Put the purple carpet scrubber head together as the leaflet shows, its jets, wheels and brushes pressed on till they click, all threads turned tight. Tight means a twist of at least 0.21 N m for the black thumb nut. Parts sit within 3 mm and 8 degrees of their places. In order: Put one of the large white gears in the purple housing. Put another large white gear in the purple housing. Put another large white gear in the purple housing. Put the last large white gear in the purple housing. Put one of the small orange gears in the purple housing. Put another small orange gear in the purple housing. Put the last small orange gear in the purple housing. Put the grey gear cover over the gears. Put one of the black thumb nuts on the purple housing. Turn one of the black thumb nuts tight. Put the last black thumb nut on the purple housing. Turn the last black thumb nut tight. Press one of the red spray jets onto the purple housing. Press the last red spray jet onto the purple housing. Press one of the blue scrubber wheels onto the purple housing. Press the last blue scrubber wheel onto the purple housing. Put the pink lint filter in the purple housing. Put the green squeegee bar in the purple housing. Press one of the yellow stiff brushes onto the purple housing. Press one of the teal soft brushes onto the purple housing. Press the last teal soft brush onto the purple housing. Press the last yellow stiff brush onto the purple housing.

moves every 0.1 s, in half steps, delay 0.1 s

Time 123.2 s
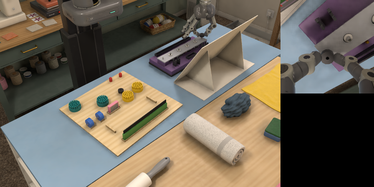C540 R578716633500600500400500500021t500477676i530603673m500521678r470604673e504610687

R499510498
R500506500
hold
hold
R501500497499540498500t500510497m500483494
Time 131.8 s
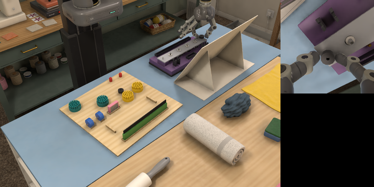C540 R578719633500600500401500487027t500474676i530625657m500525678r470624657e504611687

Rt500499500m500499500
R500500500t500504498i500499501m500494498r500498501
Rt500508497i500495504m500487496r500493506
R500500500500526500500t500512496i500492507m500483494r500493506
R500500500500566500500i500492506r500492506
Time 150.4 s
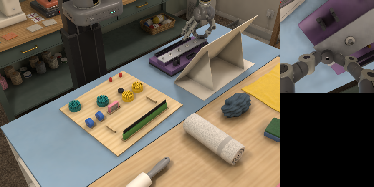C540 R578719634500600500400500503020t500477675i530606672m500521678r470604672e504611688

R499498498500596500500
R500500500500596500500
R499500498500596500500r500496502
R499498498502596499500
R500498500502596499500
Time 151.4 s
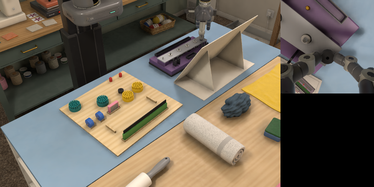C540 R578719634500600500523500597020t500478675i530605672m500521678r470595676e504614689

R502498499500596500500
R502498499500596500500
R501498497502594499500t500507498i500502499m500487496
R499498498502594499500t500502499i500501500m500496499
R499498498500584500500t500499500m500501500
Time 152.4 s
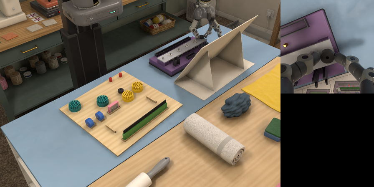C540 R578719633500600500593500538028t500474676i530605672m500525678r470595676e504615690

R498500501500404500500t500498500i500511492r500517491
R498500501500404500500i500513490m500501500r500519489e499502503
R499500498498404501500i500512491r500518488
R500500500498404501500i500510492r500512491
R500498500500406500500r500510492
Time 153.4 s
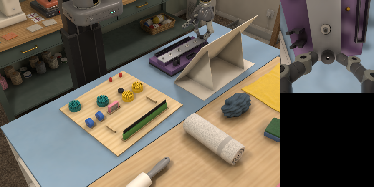C540 R578719633500600500437500578033t500471676i530622660m500527678r470622659e504613689

R500500500500406500500
R500500500500404500500t500505500i500503498m500494500r500503497e498498501
R500498500500404500500
R498498501500414500500m500494499
R497498499502450499500t500505500m500494499
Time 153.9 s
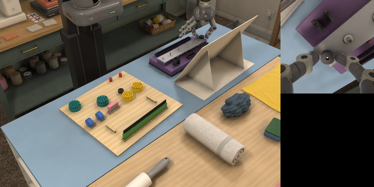C540 R578719633500600499400500497027t500474676i530623658m500524678r470621660e504612688

R499500498t500505500m500499499
Rt500503499i500499501m500495498r500503497
Rt500507497i500494505m500488496r500499500
R499500498500510500500t500510496i500493506m500481493r500496504
R499500498500544500500i500492506r500493505
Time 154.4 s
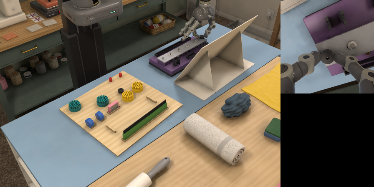C540 R578719634500600500403500475023t500476676i530623658m500522678r470620661e504611687

R500500500500580500500t500511496i500492506r500494505
R500498500500594500500i500492506r500492505e499510510
R500498500500596500500i500492505r500492505
R500498500500596500500i500492505r500493504
R499498498500596500500i500492505r500492504
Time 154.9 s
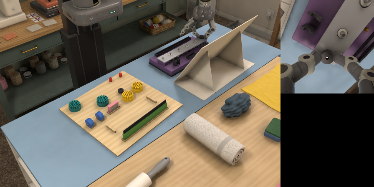C540 R578719634500600500410500543021t500477675i530611668m500521678r470608670e504613688

R499498498500596500500i500492505r500493504
R502498499500596500500i500492505r500493504
R501498497500594500500i500493504r500494503
R499498498500594500500e500508504
R499498498500596500500
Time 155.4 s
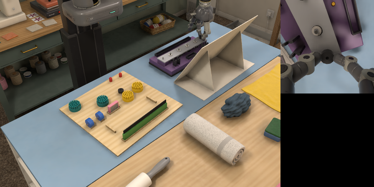C540 R578719634500600500480500598021t500477675i530599675m500521678r470598675e504613689

R501498497500596500500
R501498497500596500500
R499498498500596500500
R499498498500596500500e500506504
R501498497500594500500
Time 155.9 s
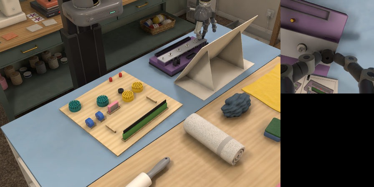C540 R578719634500600500560500580021t500477675i530597676m500521678r470596676e504614689

R501498497500594500500t500506498m500489497r500499500
R499498498500596500500t500501500m500498500r500499500
R499498498500584500500t500499500m500501500r500501500
R500500500500546500500t500497500m500502500r500501500
R500500500500514500500t500496500m500503500
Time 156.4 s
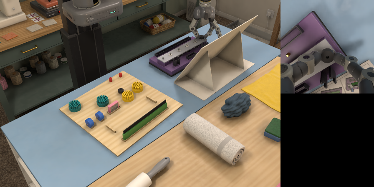C540 R578719633500600500600500495023t500476676i530597676m500522678r470595676e504615690

Rt500496500m500503500
hold
Ri500513492m500502500r500514492
Rt500499500i500517490r500520488
R499500503t500499500i500516490m500501500r500522486
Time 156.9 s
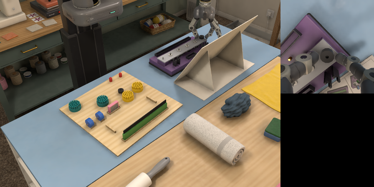C540 R578719633500600500599500489032t500471676i530603673m500526678r470603673e504615689

Ri500516489r500515489
Ri500512491r500509492
Ri500509493r500505495
Rr500504497
hold
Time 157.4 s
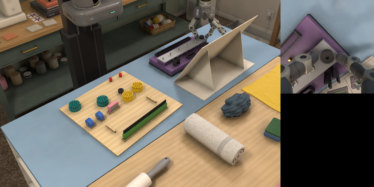C540 R578719634500600500599500489033t500471676i530623658m500527678r470623658e504615690

R500500500500488500500i500501499
R500502500500472500500
R500502500500448500500e500506504
R500502500500422500500
R500500500500406500500
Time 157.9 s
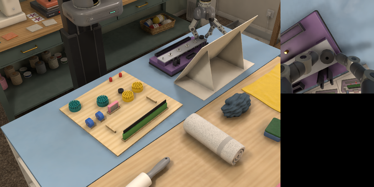C540 R578719634500600500598500520033t500471676i530624657m500527678r470624657e504615690

R499500498500404500500
R499500498500404500500
R500500500500404500500e500500500
R500500500500404500500
R500500500500404500500
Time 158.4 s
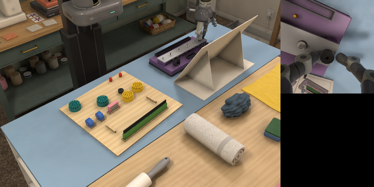C540 R578719634500600500542500591033t500471676i530625657m500527678r470624657e504615689

R500500500500404500500
R500500500500404500500e498500501
R496500498498402501500
R490500495498402501500m500496498
R494498494500404500500t500504500
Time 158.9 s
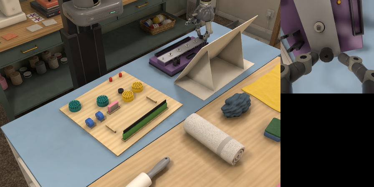C540 R578719634500600500451500587037t500471676i530625657m500531679r470624657e504614689

R501500497500404500500m500498499e502500499
R501502502500410500500t500504500
R498500501500446500500t500504500
R499500498500482500500t500504500
Rt500504499i500499501m500493499
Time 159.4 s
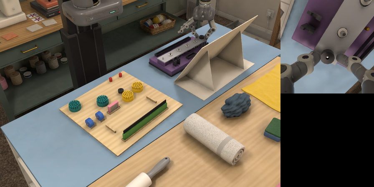C540 R578719634500600500406500535029t500475676i530625657m500528678r470624657e504613688

Rt500513495i500496504m500478493r500497503
Rt500522490i500493506m500465484r500493506
R498498501500508500500t500525488i500491507m500464482r500491508
R498498501500542500500t500526488i500491507m500463482r500492506
R497498499500578500500i500494505m500464483r500491506
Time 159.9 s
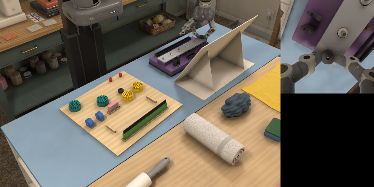C540 R578719634500600500409500541021t500478675i530614666m500522676r470618663e504613688

R497498499500594500500i500497502r500494504
R500498500500596500500r500498501
R500498500500570500500i500498501
R500498500500532500500i500497502
Ri500496502
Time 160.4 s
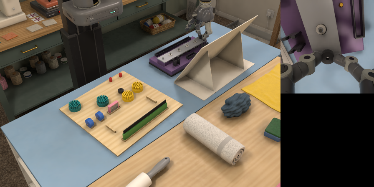C540 R578719634500600500460500592019t500479674i530608670m500521676r470603673e504613688

hold
hold
Ri500496502r500505497
R498498501500510500500i500495502e499506506
R498498501500544500500
R500498500500568500500i500495502
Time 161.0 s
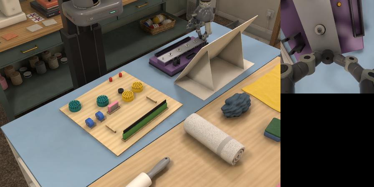C540 R578719633500600500464500593019t500479674i530601673m500521676r470605672e504614689

R500498500500548500500i500495502
hold
R498498501499504498500
hold
hold
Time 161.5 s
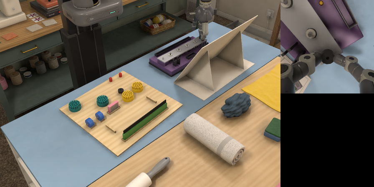C540 R578719633500600500495500600019t500479674i530595676m500521676r470607671e504614689

R498498501500540500500
R498498501500574500500
R498498501500554500500
R501498502500520500500
R501498502500506500500
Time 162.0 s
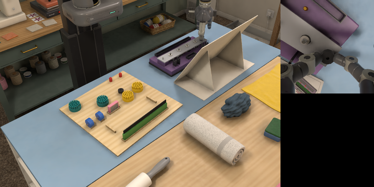C540 R578719633500600500529500596019t500478675i530595676m500521676r470607671e504614689

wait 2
Rt500519492m500473488
Rt500507498m500490497
Rt500499500m500501500
Rt500498500m500502500
Rt500497500m500503500
Rm500503500
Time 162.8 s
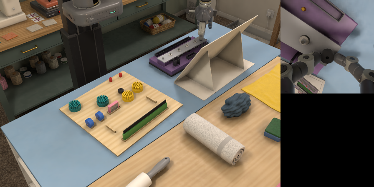C540 R578719634500600500531500595024t500476675i530595676m500523677r470607671e504614689

Rt500498499m500502500
Rm500501500
R499496498
R499482498t500499500i500504498r500502499
R496464498t500496501i500515492m500503501r500508494
R484450489t500495501i500517491m500504501r500507495
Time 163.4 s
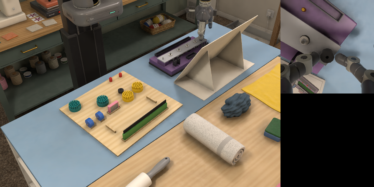C540 R578718634500600499532500595029t500473674i530595676m500525677r470608671e504613689

R468446475i500516490m500504501r500513490e485466502
R446462451500502500500t500497501i500514490e486470500
R427484435i500512491m500502500r500506495e490474495
R418498429501502502500i500509493r500505495
R417502427500504500500t500499500i500505496m500501500r500505496
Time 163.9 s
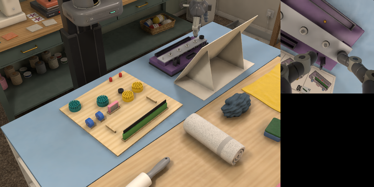C540 R567707624501600500532500595038t500468676i530619661m500530678r470620662e500605689

R415506428r500505496
R416506430498504501500r500503497
R418506429i500501499r500504496e507496477
R418504429499504503500e511500472
R416504430e512498467
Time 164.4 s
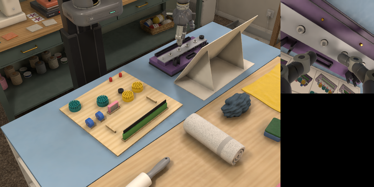C540 R544709603501600500535500594040t500467676i530624657m500530678r470622659e500600683

R418504429500504500500e512496459
R418506429
R417506427498504501500
R418506429
R416504430498504501500e516506443
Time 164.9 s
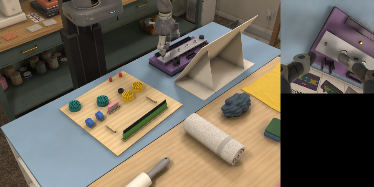C540 R521710583501600500538500593040t500467676i530625657m500530678r470624657e504599671

R416504430e516510438
R418506429501504502500e513508430
R418506429e510508425
R418504429498504501500e506510423
R416504430e502512421
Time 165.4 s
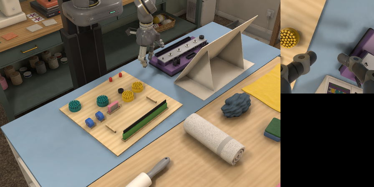C540 R501711565500600501541499591040t500467676i530625657m500530678r470625657e507600651

R416506430498502501500e498512417
R418508429498502501500e494514414
R419508430e491518414
R429512438500502500500e489520422
R443520451
